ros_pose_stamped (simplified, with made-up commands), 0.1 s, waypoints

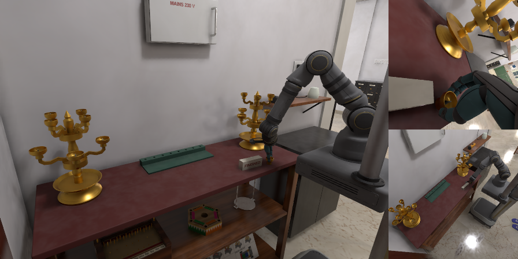R 362 109 32, -13 -10 -99, 61 -79 0, 31, tips 13 18 104, 20 61 105, 5 61 105. Base. Camera -303 977 523, 80 -51 -32, -53 -85 1
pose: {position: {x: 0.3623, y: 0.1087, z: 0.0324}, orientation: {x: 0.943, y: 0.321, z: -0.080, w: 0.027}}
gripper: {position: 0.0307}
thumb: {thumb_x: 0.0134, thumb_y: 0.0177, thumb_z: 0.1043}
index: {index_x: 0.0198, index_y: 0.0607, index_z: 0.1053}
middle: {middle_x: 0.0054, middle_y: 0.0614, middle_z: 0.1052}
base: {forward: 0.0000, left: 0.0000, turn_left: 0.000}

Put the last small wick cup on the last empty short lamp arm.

pose: {position: {x: 0.3621, y: 0.1085, z: 0.0414}, orientation: {x: 0.943, y: 0.320, z: -0.086, w: 0.029}}
gripper: {position: 0.0161}
thumb: {thumb_x: 0.0141, thumb_y: 0.0307, thumb_z: 0.1015}
index: {index_x: 0.0189, index_y: 0.0527, index_z: 0.1042}
middle: {middle_x: 0.0054, middle_y: 0.0534, middle_z: 0.1032}
base: {forward: 0.0000, left: -0.0007, turn_left: 0.000}
